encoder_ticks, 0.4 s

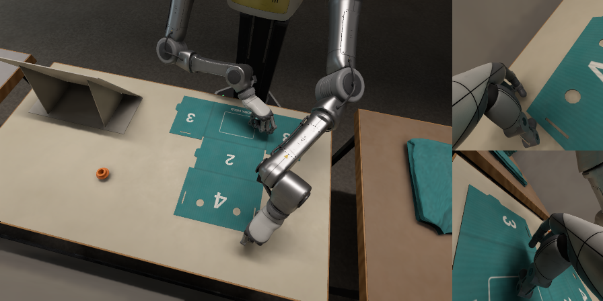R joints 30 17 -72 110 1 -52 25, 472 154 20, 31 19 -93, 38 87 31, 28, tips 15 20 122, 17 81 123, 7 47 80, -11 44 71. L joints 58 27 -49 49 56 -51 9, 844 228 25, -8 1 -100, -94 32 7, 28, tips 15 -20 122, 17 -82 123, 7 -47 80, -10 -44 71. Torso joints 729. Base. Camera 989 161 797, -44 -13 -89, -33 94 3
2387,2241,1231,3304,2059,1452,2338,28,15,20,122,17,81,123,7,47,80,-11,44,71,2710,2360,1494,2605,2686,1464,2146,28,15,-20,122,17,-82,123,7,-47,80,-10,-44,71,729,0,0,2048

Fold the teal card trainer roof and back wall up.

2379,2239,1225,3281,2047,1477,2341,29,14,19,122,16,82,123,7,47,81,-11,44,72,2718,2344,1486,2570,2688,1471,2133,28,14,-19,122,17,-82,123,7,-47,80,-11,-44,71,729,0,0,2048
